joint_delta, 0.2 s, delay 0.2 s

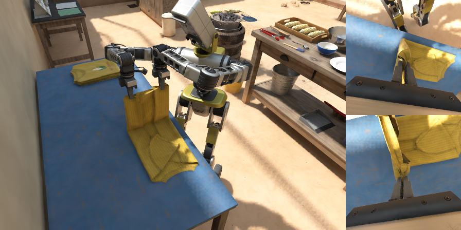R joints 99 64 -77 116 -77 106 -88, 373 -268 1064, 1 0 -100, 61 80 0, 4. L joints 105 -18 -78 91 -76 97 -106, 231 -160 1064, 0 0 -100, 61 80 0, 8. Torso joints 405. Base. Camera 1195 348 1795, -69 -32 -65, -41 91 0

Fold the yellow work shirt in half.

R500533504518505506506496 L503480502486499500487498 B500500517
